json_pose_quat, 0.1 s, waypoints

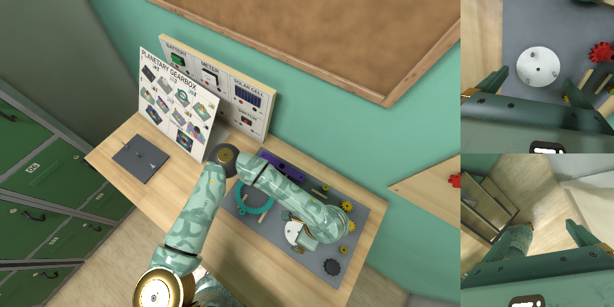R 505 -404 187, 0 0 -100, 0 -100 0, 110. L 493 193 50, 0 0 -100, 89 46 0, 110. Camera 275 229 776, 18 41 -89, 88 -46 -4
{"right": {"position": [0.505, -0.404, 0.187], "rotation": [0.001, 1.000, 0.000, 0.000], "gripper": 0.110}, "left": {"position": [0.493, 0.193, 0.050], "rotation": [0.002, -0.518, -0.855, 0.001], "gripper": 0.110}}

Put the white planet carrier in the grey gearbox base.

{"right": {"position": [0.505, -0.403, 0.187], "rotation": [0.000, 1.000, -0.001, -0.001]}, "left": {"position": [0.491, 0.198, 0.045], "rotation": [-0.001, -0.513, -0.859, 0.003]}}
